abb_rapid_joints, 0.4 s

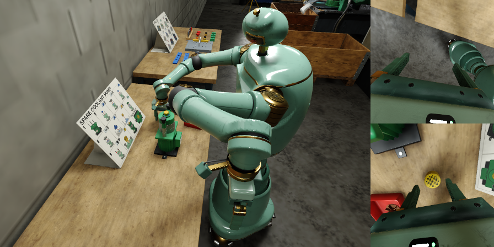R joints 80 24 -90 82 -135 97 124, 520 -111 62, 0 0 -100, 100 -6 0, 66. L joints 111 14 68 109 25 129 5, 205 580 360, 0 0 -100, 0 -100 0, 110. Torso joints 318. Base. Camera 299 899 853, 7 -78 -63, -99 -10 2
T_ROB_R: MoveAbsJ [79.7,23.6,-90.0,82.0,-135.3,96.9,123.6], vmax, fine, tool0;
T_ROB_R: g_MoveTo 65.8;
T_ROB_L: MoveAbsJ [110.8,14.1,68.0,109.4,24.7,129.4,5.3], vmax, fine, tool0;
T_ROB_L: g_MoveTo 110.0;
Set_torso [318.2];
Set_base [0.0,0.0,0.0];

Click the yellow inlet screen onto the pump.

T_ROB_R: MoveAbsJ [76.5,22.4,-90.2,78.5,-136.3,93.6,123.5], vmax, fine, tool0;
